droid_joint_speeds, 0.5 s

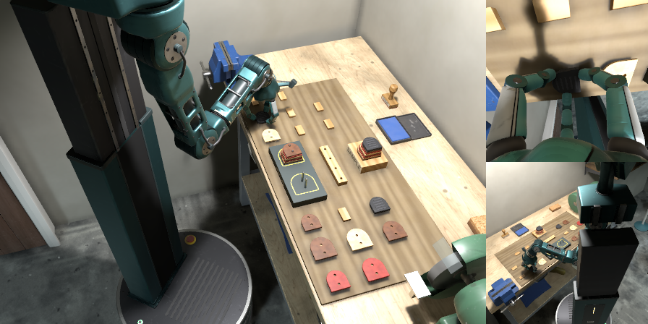R joints -76 6 106 10 -73 165, 155 388 882, 0 0 -100, 3 -100 0, 44, tips 0 -30 153, 26 15 152, -27 15 153. Torso joints 750. Base. Camera 550 -613 1870, -28 60 -75, 91 41 -1

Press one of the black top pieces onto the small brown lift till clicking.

[0.06, 0.08, 0.34, 0.03, -0.42, 0.02, 0.82, 0.000, 0.024, -0.014, -0.027, -0.017, -0.021, 0.028, -0.016, -0.022, 0.000, 0.000, 0.000, 0.000]
